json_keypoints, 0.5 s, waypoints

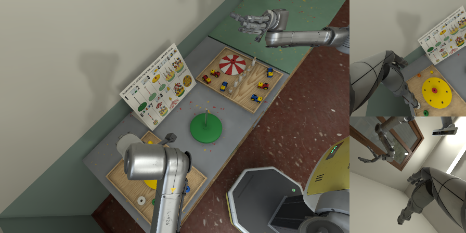R 605 -194 551, 72 61 33, -69 62 37, 104, tips 9 -10 133, 25 112 135, 6 113 135, -11 113 131. L 599 343 415, 0 0 -100, -100 0 0, 104, tips 9 10 133, 25 -112 135, 6 -113 135, -11 -113 131. Base. Camera 340 355 1013, 38 -27 -89, -75 -65 -13
{"right": {"points": [517.8, -266.7, 511.0, 647.3, -232.3, 527.8, 561.9, -155.5, 573.6], "thumb": [8.7, -10.1, 133.0], "index": [24.9, 112.4, 134.9], "middle": [6.5, 112.8, 135.3], "ring": [-11.4, 113.2, 131.3]}, "left": {"points": [599.0, 343.1, 534.7, 537.0, 343.0, 414.8, 660.7, 343.0, 414.6], "thumb": [8.8, 9.9, 133.1], "index": [24.9, -112.5, 134.8], "middle": [6.5, -112.6, 135.3], "ring": [-11.4, -113.2, 131.3]}, "base": [0.0, 0.0, 0.000]}

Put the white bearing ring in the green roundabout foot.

{"right": {"points": [608.4, -349.9, 425.5, 692.6, -311.3, 327.3, 714.8, -268.3, 441.1], "thumb": [8.8, -9.9, 133.1], "index": [24.9, 112.2, 134.9], "middle": [6.5, 112.7, 135.4], "ring": [-11.4, 113.1, 131.4]}, "left": {"points": [598.6, 343.5, 534.8, 536.5, 343.5, 414.9, 660.2, 343.5, 414.6]}, "base": [-0.1, 0.1, 0.001]}
